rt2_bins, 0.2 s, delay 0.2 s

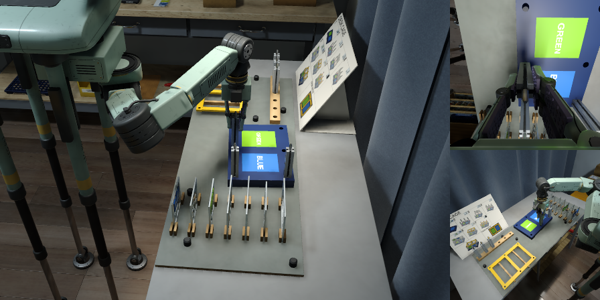R 573 -33 965, -1 0 -100, 100 6 -1, 21. Base. Camera 636 -1171 1767, -6 78 -62, 100 8 0

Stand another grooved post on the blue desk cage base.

0 128 128 124 128 128 128 230 128 128 128
